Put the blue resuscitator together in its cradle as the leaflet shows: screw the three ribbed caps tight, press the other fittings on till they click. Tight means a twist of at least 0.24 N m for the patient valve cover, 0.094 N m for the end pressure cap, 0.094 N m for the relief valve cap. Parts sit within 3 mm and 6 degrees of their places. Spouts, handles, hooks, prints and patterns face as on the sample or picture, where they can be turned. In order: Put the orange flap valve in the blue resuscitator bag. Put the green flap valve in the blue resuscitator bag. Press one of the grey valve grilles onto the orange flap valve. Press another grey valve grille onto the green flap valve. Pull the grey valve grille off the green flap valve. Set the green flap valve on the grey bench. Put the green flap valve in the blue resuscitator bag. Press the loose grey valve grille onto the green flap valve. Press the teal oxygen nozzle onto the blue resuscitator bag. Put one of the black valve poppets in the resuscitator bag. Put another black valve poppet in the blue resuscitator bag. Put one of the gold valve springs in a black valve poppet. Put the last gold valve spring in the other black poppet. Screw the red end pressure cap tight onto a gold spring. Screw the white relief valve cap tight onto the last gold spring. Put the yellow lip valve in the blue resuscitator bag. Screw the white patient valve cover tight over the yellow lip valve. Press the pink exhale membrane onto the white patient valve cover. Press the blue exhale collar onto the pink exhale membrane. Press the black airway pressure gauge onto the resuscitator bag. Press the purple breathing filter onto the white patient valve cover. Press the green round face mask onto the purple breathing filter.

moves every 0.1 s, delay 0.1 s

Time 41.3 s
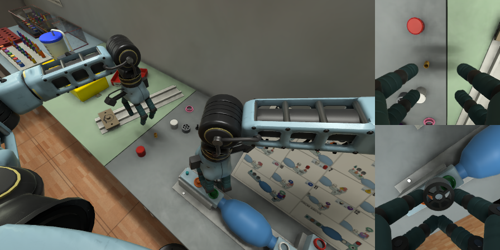C551 R510611294501600499530499405027t519480629i519523631m481505630r481496630e580538269 L459612351500600500425500566045t519530631i519470631m481470631r481530631e400562303

R477514502
R491510500
hold
hold
hold
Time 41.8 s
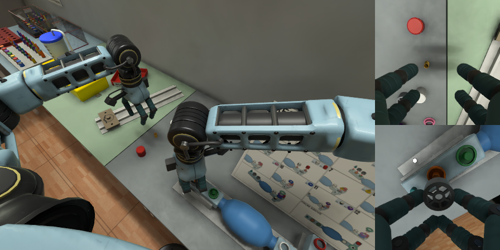C551 R500616295500600500530500405027t519480629i519523631m481505630r481496630e570541272 L459612351500600500425500566045t519530631i519470631m481470631r481530631e400562303

R500500499
R501501500501501500500
R505504502501505500500
R508508504500508500500
R508514504500508500500
R506519503
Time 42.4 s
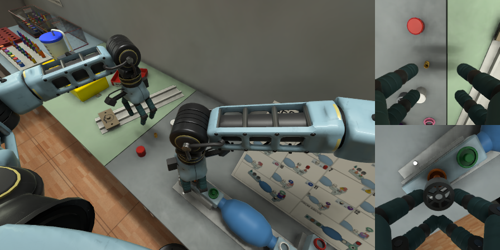C551 R501617296500600500526500403027t519480629i519523631m481505630r481496630e571542272 L459612351500600500425500566045t519530631i519470631m481470631r481530631e400562303

R504518501
R502514500500501500500
R501511499
R500510499
R500510498
